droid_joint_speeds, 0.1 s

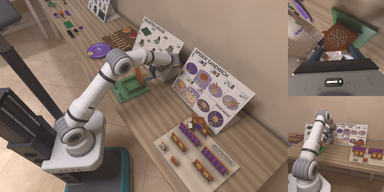R joints -33 47 76 39 100 -18, 427 401 114, -81 22 -54, 30 -65 -70, 88. Torso joints 403. Base. Camera 433 -427 912, -1 62 -78, 100 -5 -5

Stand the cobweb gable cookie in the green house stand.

[0.00, 0.01, 0.01, 0.00, -0.02, -0.01, 0.28, 0.000, 0.000, 0.000, 0.00]
